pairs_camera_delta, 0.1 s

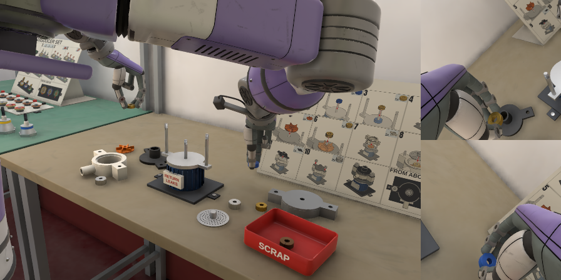R 100 48 867, -2 94 34, 22 -32 92, 17, tips 15 30 124, 24 60 125, 6 63 125, -10 41 59. L -205 -95 942, -3 94 34, -78 19 -60, 14, tips 15 -33 124, 24 -62 125, 6 -60 125, -10 -43 56. Base. Camera 416, 3 -94 -33

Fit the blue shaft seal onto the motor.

R: position x=-20 y=-49 z=-14 rotation rx=-0.1 ry=+0.8 rz=+0.4 grip=-15 thumb thumb_x=+1 thumb_y=+11 thumb_z=-3 index index_x=-1 index_y=-5 index_z=-2 middle middle_x=+0 middle_y=-4 middle_z=-2 ring ring_x=+0 ring_y=+0 ring_z=-1 | L: position x=+0 y=+0 z=+0 grip=-14 thumb thumb_x=+2 thumb_y=-10 thumb_z=-3 index index_x=-1 index_y=+8 index_z=-3 middle middle_x=+0 middle_y=+3 middle_z=-1 ring ring_x=+0 ring_y=+0 ring_z=+0
